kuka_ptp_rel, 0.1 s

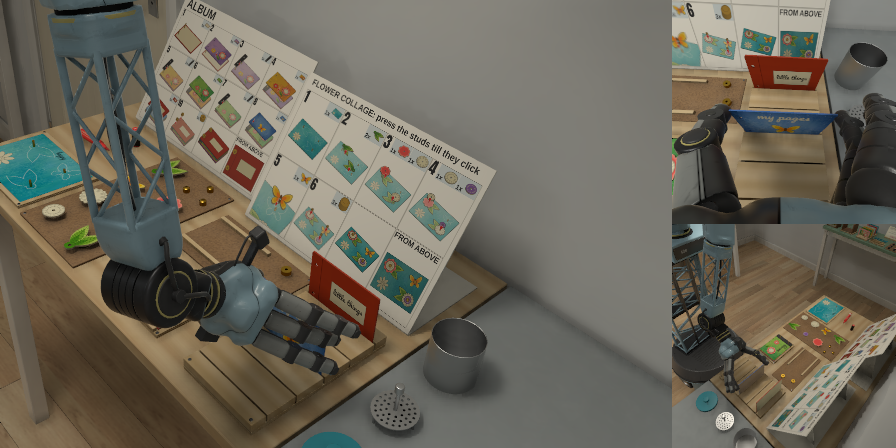R joints 10 63 -18 117 -21 -58 110, 747 -266 928, 81 -11 -58, -14 -99 -1, 144, tips 0 -85 177, 30 108 170, 0 82 179, -30 107 170. Torso joints 702. Base. Camera 110 -757 1666, 67 45 -59, 61 -79 10

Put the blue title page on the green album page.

PTP_REL {A1 0.02, A2 -1.10, A3 -0.04, A4 0.60, A5 -0.37, A6 0.44, A7 0.06}
GRIP(127.8)
SET_thumb({thumb_x 0.0, thumb_y 3.1, thumb_z 0.9})
SET_index({index_x 0.0, index_y -2.8, index_z 1.5})
SET_middle({middle_x 0.0, middle_y -4.9, middle_z 1.0})
SET_ring({ring_x 0.0, ring_y -3.9, ring_z 1.6})
